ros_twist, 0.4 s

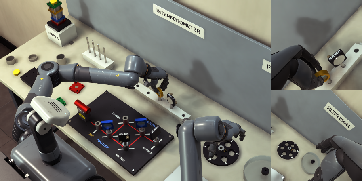R 479 -373 1178, 0 0 -100, 100 0 0, 96, tips 17 -13 122, 29 106 123, 6 107 125, -18 107 121. L 673 97 966, 1 0 -100, -97 24 -1, 14, tips 17 -31 123, 25 -61 125, 6 -62 125, -13 -41 67. Base. Camera -306 -864 2424, 45 52 -73, 70 -71 -8

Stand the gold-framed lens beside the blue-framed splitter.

right_twist: {linear: {x: 0.000, y: 0.000, z: 0.000}, angular: {x: 0.00, y: 0.00, z: 0.00}}
right_gripper: {position: 0.096}
right_thumb: {thumb_x: 0.000, thumb_y: 0.000, thumb_z: 0.000}
right_index: {index_x: 0.000, index_y: 0.000, index_z: 0.000}
right_middle: {middle_x: 0.000, middle_y: 0.000, middle_z: 0.000}
right_ring: {ring_x: 0.000, ring_y: 0.000, ring_z: 0.000}
left_twist: {linear: {x: 0.001, y: 0.002, z: -0.015}, angular: {x: 0.00, y: 0.00, z: 0.00}}
left_gripper: {position: 0.000}
left_thumb: {thumb_x: 0.002, thumb_y: -0.014, thumb_z: -0.004}
left_index: {index_x: -0.001, index_y: 0.016, index_z: -0.002}
left_middle: {middle_x: 0.000, middle_y: 0.010, middle_z: -0.004}
left_ring: {ring_x: 0.000, ring_y: 0.000, ring_z: 0.000}
cmd_vel: {linear: {x: 0.000, y: 0.000}, angular: {z: 0.000}}
